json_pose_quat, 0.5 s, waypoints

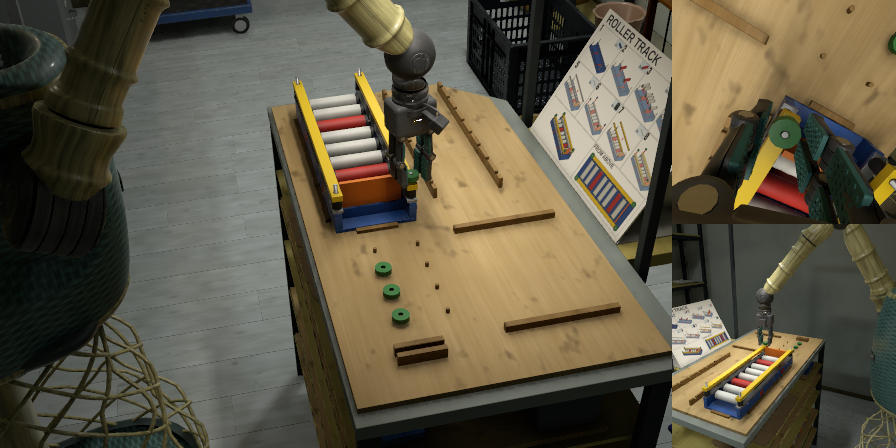R 692 -192 118, 0 -1 -100, -100 6 -1, 35. Base. Camera 11 -1339 989, 33 73 -60, 89 -45 -5
{"arm": {"position": [0.692, -0.192, 0.118], "rotation": [0.002, 0.686, -0.727, 0.005], "gripper": 0.035}, "base": [0.000, 0.000, 0.000]}

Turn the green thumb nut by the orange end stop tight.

{"arm": {"position": [0.691, -0.192, 0.119], "rotation": [0.003, 0.958, -0.285, 0.003]}}
